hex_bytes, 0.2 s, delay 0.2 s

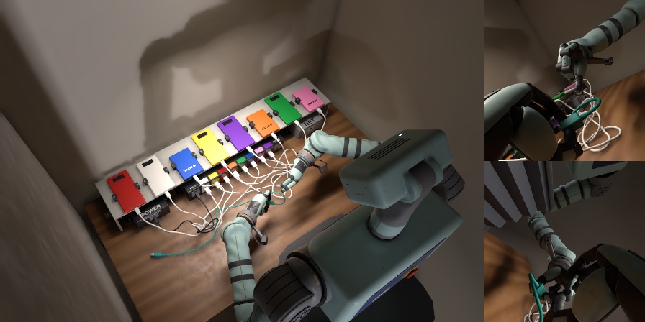R 161 1154 632, -62 69 -36, -26 -62 -74, 13, tips 14 21 90, 14 58 91, 6 36 62. L 119 1190 607, 46 75 47, -21 60 -77, 3, tips 16 -28 91, 15 -48 92, 6 -38 53. Base. Camera 2074, 2 84 54, 100 -2 0

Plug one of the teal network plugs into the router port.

8038038087DC80180AD7780080080080080080080080080080080080082080180DFFF7F68308247F67D982F800800800800800800
